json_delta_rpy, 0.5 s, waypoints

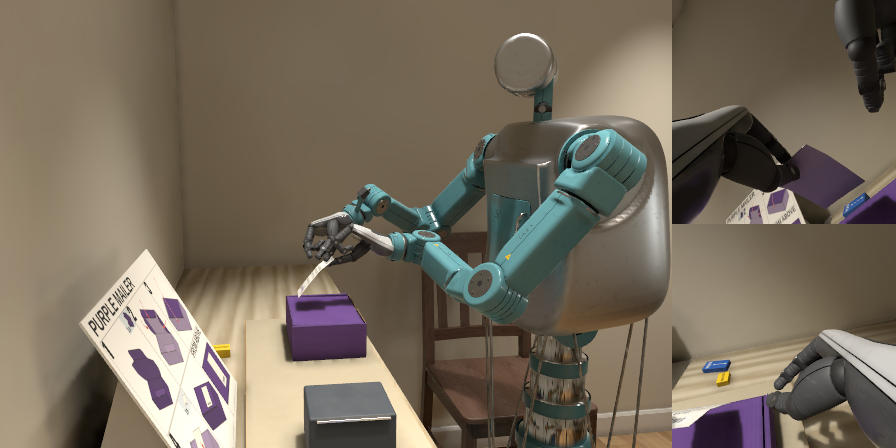R 541 -186 179, 34 66 -67, 89 -47 0, 0, tips 15 36 124, 16 58 125, 6 44 74. L 519 -64 192, 83 17 -52, -53 -1 -85, 0, tips 15 -40 124, 16 -52 126, 6 -44 68. Base. Camera 674 1186 456, -13 -98 -15, -99 13 0

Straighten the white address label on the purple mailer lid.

{"right": {"position": {"x": 8.1, "y": 20.4, "z": -11.2}, "rotation": {"roll": 1.2, "pitch": -0.4, "yaw": 4.9}, "grip": 0.05, "thumb": {"thumb_x": 0.0, "thumb_y": -4.0, "thumb_z": 0.0}, "index": {"index_x": -1.0, "index_y": 3.0, "index_z": 0.0}, "middle": {"middle_x": 0.1, "middle_y": 0.1, "middle_z": -1.0}}, "left": {"position": {"x": -1.9, "y": 0.1, "z": -18.3}, "thumb": {"thumb_x": 0.8, "thumb_y": -3.6, "thumb_z": -1.0}, "index": {"index_x": 0.5, "index_y": 3.6, "index_z": -0.8}, "middle": {"middle_x": 0.0, "middle_y": 0.9, "middle_z": 0.8}}}
